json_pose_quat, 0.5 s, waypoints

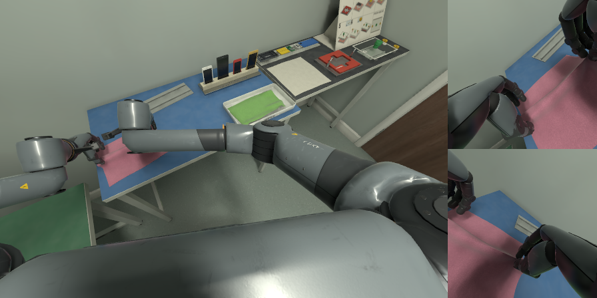R 528 231 74, 1 0 -100, 94 33 1, 0, tips 21 38 124, 24 54 123, 6 49 119, -13 57 121. L 458 394 65, 0 0 -100, -94 -33 0, 44, tips 17 -17 123, 26 -77 124, 6 -77 124, -15 -77 121. Base. Camera 117 -8 592, 50 -7 -86, -13 -99 0
{"right": {"position": [0.528, 0.231, 0.074], "rotation": [0.002, 0.577, 0.817, 0.003], "gripper": 0.000, "thumb": [0.021, 0.038, 0.124], "index": [0.024, 0.054, 0.123], "middle": [0.006, 0.049, 0.119], "ring": [-0.013, 0.057, 0.121]}, "left": {"position": [0.458, 0.394, 0.065], "rotation": [0.001, 0.816, -0.579, 0.001], "gripper": 0.044, "thumb": [0.017, -0.017, 0.123], "index": [0.026, -0.077, 0.124], "middle": [0.006, -0.077, 0.124], "ring": [-0.015, -0.077, 0.121]}, "base": [0.000, 0.000, 0.000]}

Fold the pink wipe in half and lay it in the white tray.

{"right": {"thumb": [0.021, 0.043, 0.122], "index": [0.024, 0.049, 0.121]}, "left": {"position": [0.456, 0.394, 0.038], "thumb": [0.017, -0.016, 0.123], "index": [0.027, -0.077, 0.124], "ring": [-0.016, -0.077, 0.121]}}
